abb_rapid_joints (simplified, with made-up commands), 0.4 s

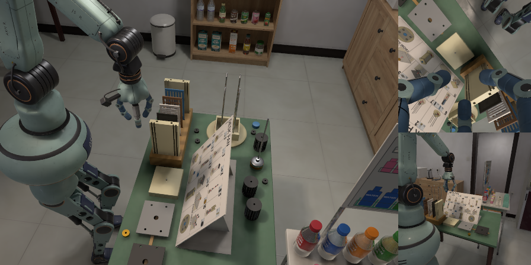R joints 32 -1 125 3 52 -124, 295 -180 382, 0 0 -100, 0 100 0, 41, tips 0 -28 147, 25 14 148, -25 14 148. Torso joints 315. Base. Camera 291 -905 1041, 19 67 -72, 97 -25 3
MoveAbsJ [32.0,-1.0,124.7,3.4,52.3,-124.0], v10, fine, tool0;
g_MoveTo 40.6;
Set_thumb [0.0,-27.6,147.4];
Set_index [24.9,14.3,148.0];
Set_middle [-24.9,14.3,148.0];
Set_torso [314.6];
Set_base [0.0,0.0,0.0];

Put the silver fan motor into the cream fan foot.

MoveAbsJ [31.8,-0.4,124.2,3.3,52.4,-123.7], v80, fine, tool0;
g_MoveTo 37.0;
Set_thumb [0.0,-26.8,146.8];
Set_index [22.5,12.9,146.7];
Set_middle [-22.5,12.9,146.7];
Set_base [22.2,-5.2,-3.7];
